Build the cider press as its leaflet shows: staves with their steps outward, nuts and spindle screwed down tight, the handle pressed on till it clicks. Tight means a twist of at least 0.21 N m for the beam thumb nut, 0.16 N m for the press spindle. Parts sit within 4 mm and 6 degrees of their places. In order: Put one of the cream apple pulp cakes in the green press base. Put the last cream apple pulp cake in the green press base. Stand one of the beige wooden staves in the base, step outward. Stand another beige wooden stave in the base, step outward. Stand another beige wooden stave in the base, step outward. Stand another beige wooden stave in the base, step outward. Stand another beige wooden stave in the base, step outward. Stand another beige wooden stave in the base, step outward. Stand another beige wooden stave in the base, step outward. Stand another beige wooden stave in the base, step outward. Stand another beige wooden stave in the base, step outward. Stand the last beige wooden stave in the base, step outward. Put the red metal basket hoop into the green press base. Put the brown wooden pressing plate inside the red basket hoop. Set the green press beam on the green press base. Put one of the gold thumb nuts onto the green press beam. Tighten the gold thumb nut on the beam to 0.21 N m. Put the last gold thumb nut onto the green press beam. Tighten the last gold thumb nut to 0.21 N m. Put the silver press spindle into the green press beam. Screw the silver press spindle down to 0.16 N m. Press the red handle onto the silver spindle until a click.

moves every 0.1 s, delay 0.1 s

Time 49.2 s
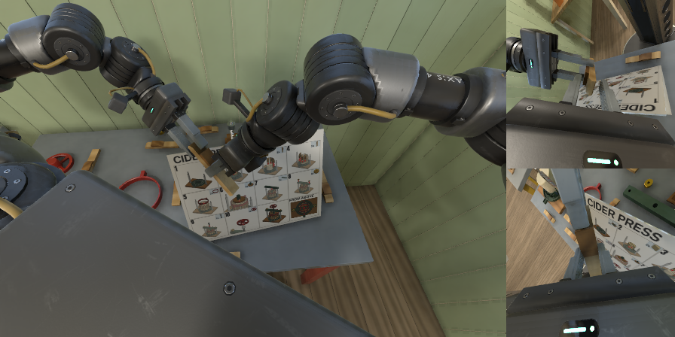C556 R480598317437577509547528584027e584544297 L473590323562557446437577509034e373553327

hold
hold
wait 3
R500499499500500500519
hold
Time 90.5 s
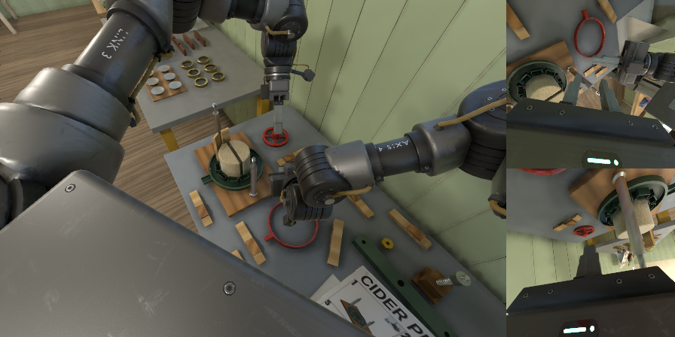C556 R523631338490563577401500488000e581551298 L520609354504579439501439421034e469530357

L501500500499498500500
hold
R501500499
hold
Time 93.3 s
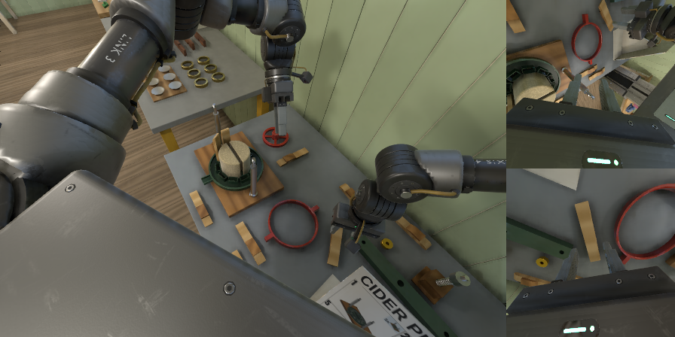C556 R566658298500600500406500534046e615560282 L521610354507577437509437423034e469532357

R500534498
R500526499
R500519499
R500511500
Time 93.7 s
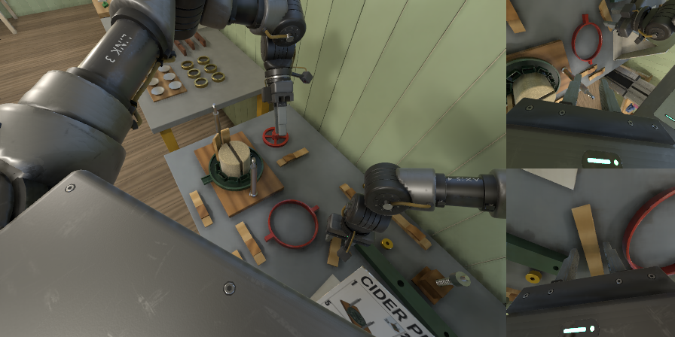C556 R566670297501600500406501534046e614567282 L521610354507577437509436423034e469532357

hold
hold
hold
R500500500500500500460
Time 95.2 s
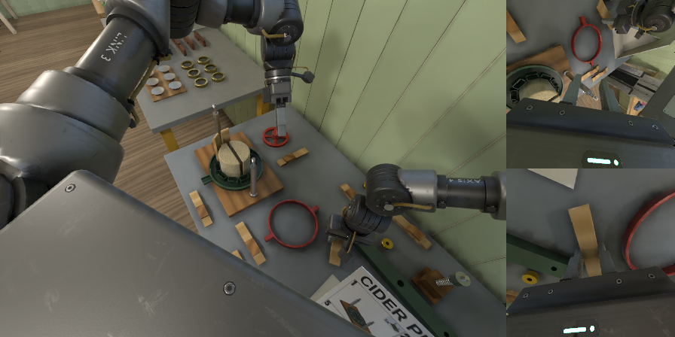C556 R564665297497600501404496528027e617563280 L521610353510579439487440421034e463531358

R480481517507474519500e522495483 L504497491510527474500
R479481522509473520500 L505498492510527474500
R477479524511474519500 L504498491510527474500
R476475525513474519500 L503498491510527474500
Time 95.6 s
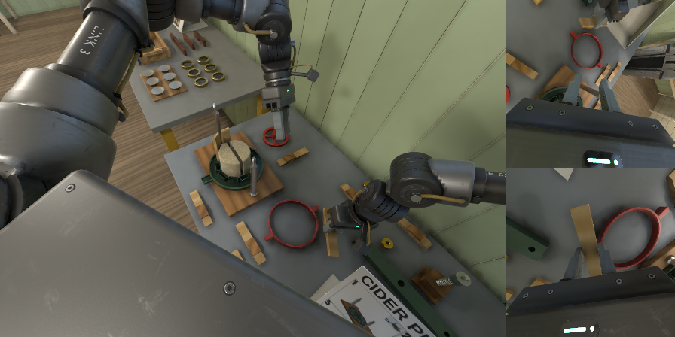C556 R557657304472596505404472494027e624561275 L523609349517582445442463427034e454529359

R476472524514474518500 L502497491510527474500
R477470523515474518500 L503497491511526474500
R478470523515474518500 L504496491511526474500
R478469523516474518500 L504496490512526474500
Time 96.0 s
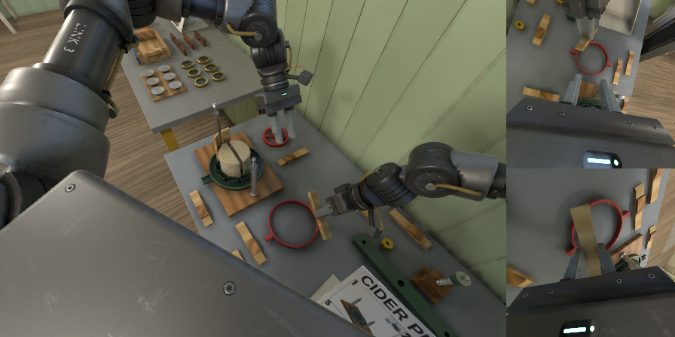C556 R549648312451587508418458461027e627560272 L524608346525582448415492447034e449528359

R478468522517475519500 L504496490512526474500e482498499
R479468521517476519500 L504496490512525474500e482499499
R480468520517478519500 L504496490511525474500e481502500
R482469519516480518500 L504495490511523475500e483505500
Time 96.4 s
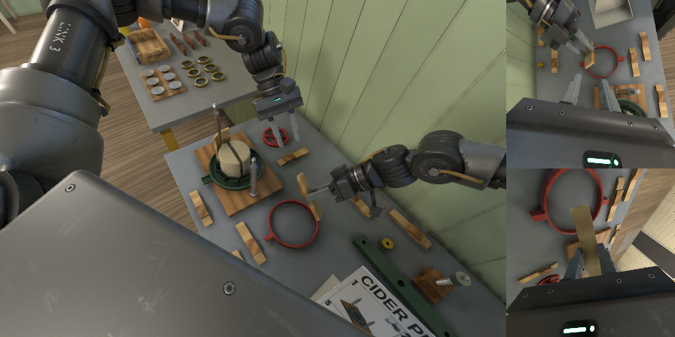C556 R541636321430571505448454428027e627561272 L526607343535580451406529481034e442528359

R487479513511487513500 L502497493507515483500e488504500
R494491506505494506500
L500500499500501498500
L501500499500500500500
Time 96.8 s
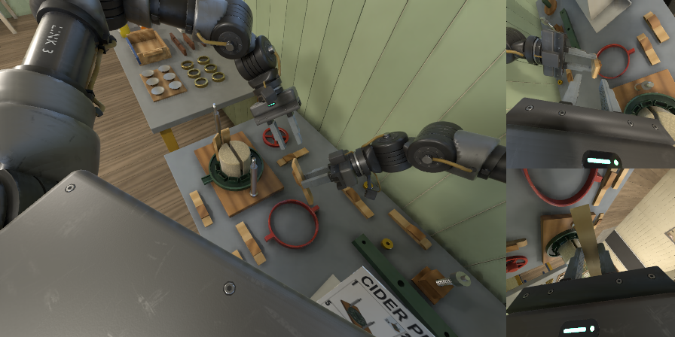C556 R536628326418558500471459414027e625562274 L527606340543575450414551504034e437529359

R501500499500500500500
L502506496500501500500
L505516490501502499500
L508525485501503498500
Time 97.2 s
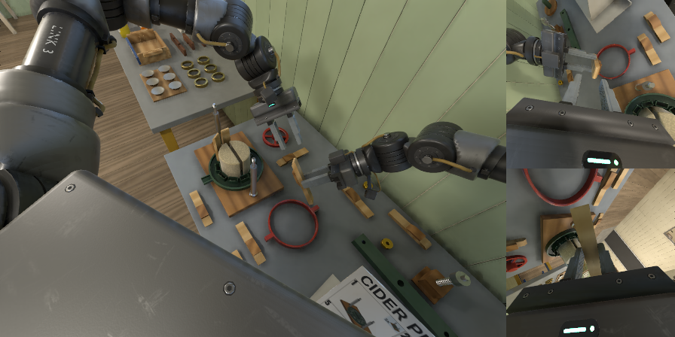C556 R536628326418558500471459414027e625562274 L527607340543575450415552505034e437530359

R500500500 L511525484
L511521486
L509515489
L505510493
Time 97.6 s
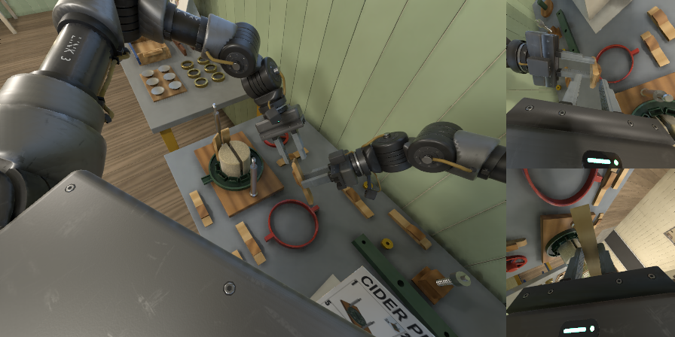C556 R536628326418558500471459414027e625562274 L530616334543575449416553507034e442536360

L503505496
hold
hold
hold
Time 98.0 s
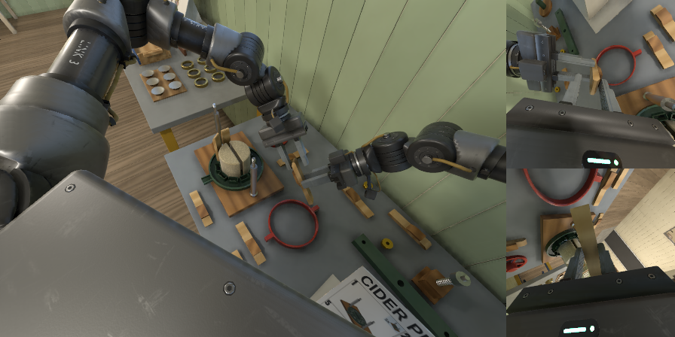C556 R536628326418558500471459414027e625562274 L532618332543575449416553507034e444538361

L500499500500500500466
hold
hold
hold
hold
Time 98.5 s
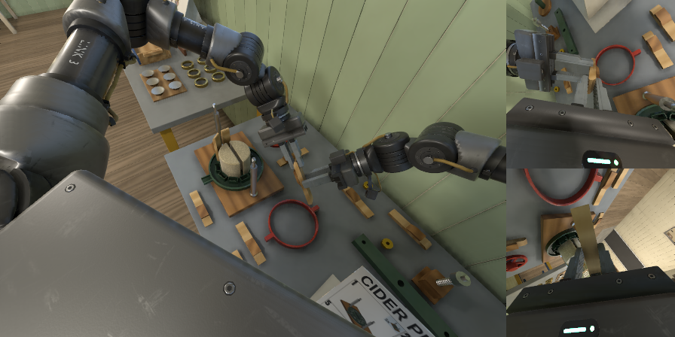C556 R537628326418558501470459414027e625562274 L532619332542575449415552507011e444538361

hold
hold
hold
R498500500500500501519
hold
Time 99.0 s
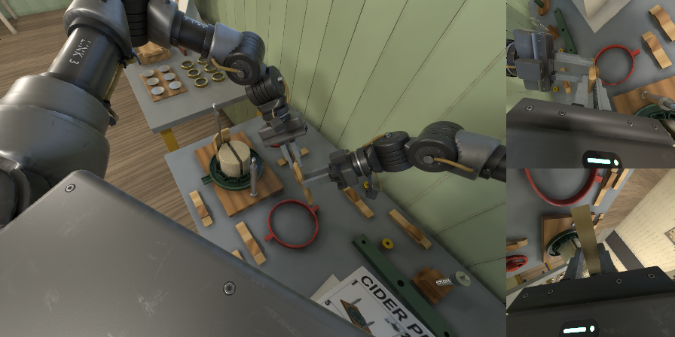C556 R536628326419558501470459414031e625562274 L532618332542576449415552508011e444537361

hold
hold
hold
hold
R517494500499501497500 L485506504502499502500
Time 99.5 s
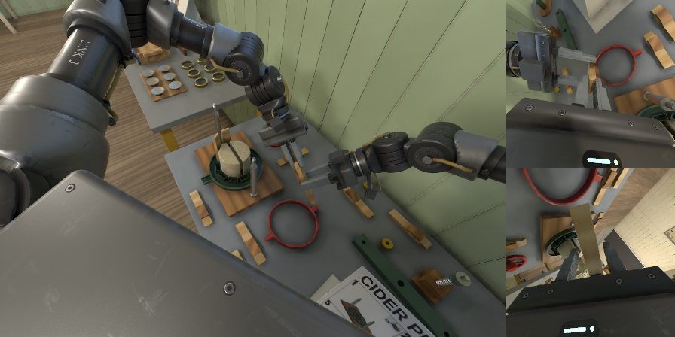C556 R536628326418557500471459414046e625562274 L532618332543575449416553507011e444538361

R534489502497504492500 L470510510504497504500e479494498
R546495505495508485500 L457503524509492508500e470482494
R546510507493511478500 L452491536513488511500e467470490
R548524508491513474500 L450479544515486513500e466467487
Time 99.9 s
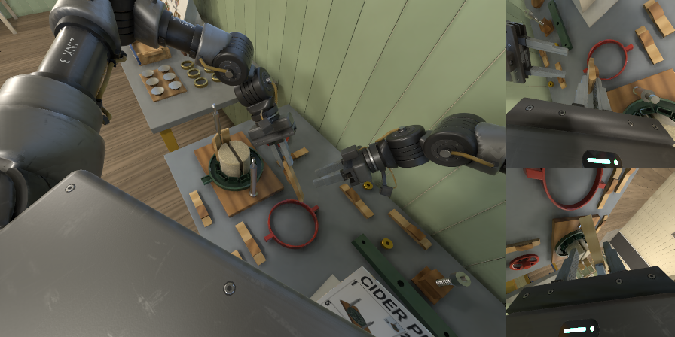C556 R546625327424565502463459417046e628555271 L523621336541579455413549506011e437535360

R548531510491514473500 L449475544514487513500e464474487
R549536510492515473500 L446474537512488514500e466475485
R549537510493515473500 L440475529509490515500e468477484
R550537509493515472500 L434480519507491518500e470484485
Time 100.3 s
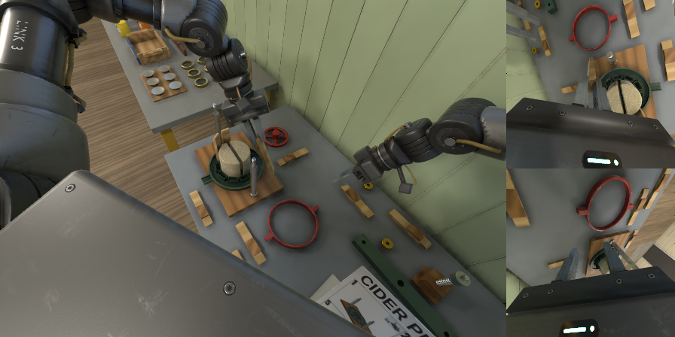C556 R564636330450586505437467430046e625548275 L504612352533591477406534498011e423525355

R551535508493515472500 L430487512505491519500e473488486
R551534507494514471500 L428500510506491521500
R547530506495513473500 L434514511507491521500
R532520504497509482500 L456532511509492516500
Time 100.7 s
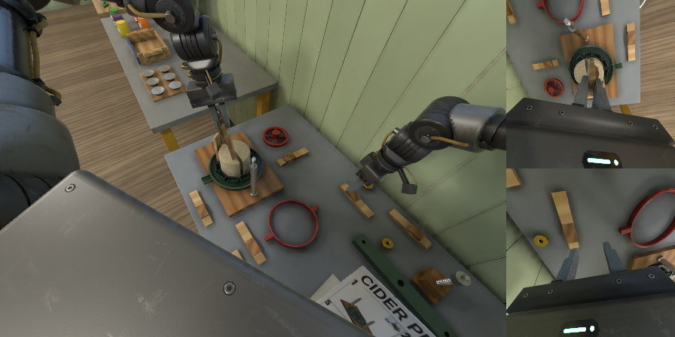C556 R584649333484599503416488447046e616548282 L478607358514598488401512488011e412520350

L482544511509493509500
L499546507e509531514
R500501500500500499500 L504537504503498501500
L503522501
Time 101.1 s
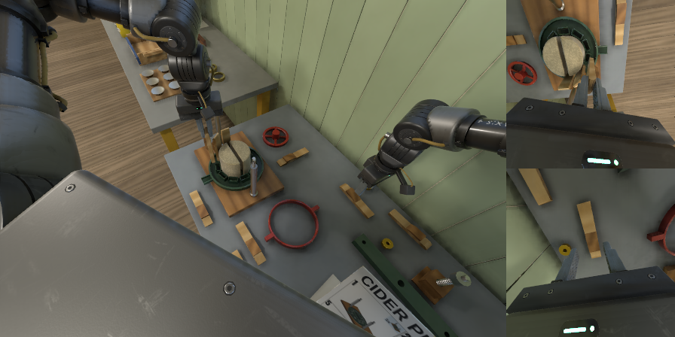C556 R592654334499600501411500454046e610550286 L468623362500600499402499480011e414529353

L501509500501500499500
hold
hold
hold
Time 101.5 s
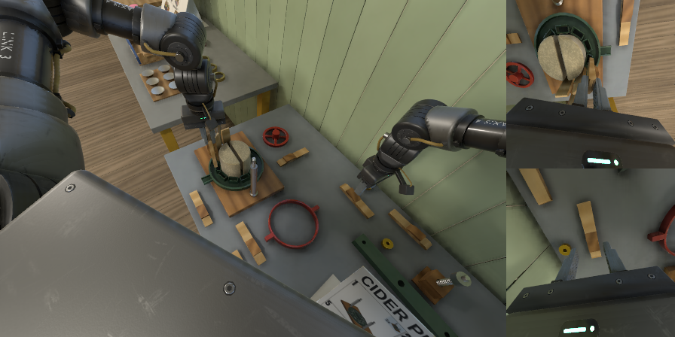C556 R592654334500600500411500454046e610550286 L468627362500600500402500479011e415531354

hold
R500517498 L502502501
R500533496499500500500e497529501 L504504501
R500541495 L505506500500501500500
